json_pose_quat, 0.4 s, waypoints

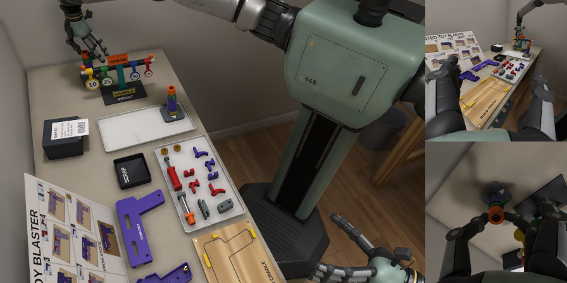R 292 -883 133, -4 -2 -100, -42 91 0, 21, tips 0 -20 143, 23 79 145, 0 19 145, -23 85 143. L 464 193 242, 13 -99 -7, -99 -13 -10, 126, tips 0 76 145, 23 -74 147, 0 -74 147, -23 -74 147. Base. Camera 873 138 893, -55 -36 -75, -62 78 7
{"right": {"position": [0.292, -0.883, 0.133], "rotation": [0.020, 0.216, -0.976, 0.006], "gripper": 0.021, "thumb": [0.000, -0.020, 0.143], "index": [0.023, 0.079, 0.145], "middle": [0.000, 0.019, 0.145], "ring": [-0.023, 0.085, 0.143]}, "left": {"position": [0.464, 0.193, 0.242], "rotation": [0.422, 0.526, -0.509, 0.536], "gripper": 0.126, "thumb": [0.000, 0.076, 0.145], "index": [0.023, -0.074, 0.147], "middle": [0.000, -0.074, 0.147], "ring": [-0.023, -0.074, 0.147]}, "base": [0.000, 0.000, 0.000]}

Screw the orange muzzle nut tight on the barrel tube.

{"right": {"position": [0.292, -0.883, 0.128], "rotation": [0.016, 0.186, -0.982, 0.005], "gripper": 0.007, "thumb": [0.000, 0.013, 0.125], "middle": [0.000, -0.030, 0.111], "ring": [-0.023, 0.090, 0.140]}, "left": {"position": [0.464, 0.192, 0.242]}}
